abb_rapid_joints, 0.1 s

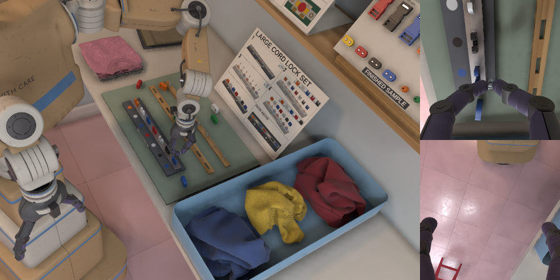R joints 121 11 -102 92 -84 29 79, 388 -130 350, 0 0 -100, 0 100 0, 126, tips 0 -74 146, 0 74 147. L joints 82 61 -111 108 -63 -13 25, 308 392 78, 0 0 -100, 33 94 0, 3, tips 0 11 146, 0 -9 146. Torso joints 559. Base. Camera 812 -316 1153, -33 57 -75, 77 63 14
T_ROB_R: MoveAbsJ [120.8,11.4,-102.0,91.6,-83.7,29.3,78.7], vmax, fine, tool0;
T_ROB_R: g_MoveTo 126.1;
T_ROB_R: Set_thumb [0.0,-74.4,146.1];
T_ROB_R: Set_index [0.0,73.7,146.7];
T_ROB_L: MoveAbsJ [81.7,60.8,-110.9,107.8,-63.5,-12.6,25.3], vmax, fine, tool0;
T_ROB_L: g_MoveTo 3.3;
T_ROB_L: Set_thumb [0.0,10.6,146.1];
T_ROB_L: Set_index [0.0,-9.3,146.4];
Set_torso [558.5];
Set_base [0.0,0.0,0.0];

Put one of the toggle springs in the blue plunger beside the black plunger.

T_ROB_L: MoveAbsJ [81.3,59.6,-110.5,107.1,-63.7,-10.7,25.8], vmax, fine, tool0;
T_ROB_L: g_MoveTo 0.2;
T_ROB_L: Set_thumb [0.0,9.9,145.9];
T_ROB_L: Set_index [0.0,-6.9,145.6];
Set_base [0.2,0.0,0.0];
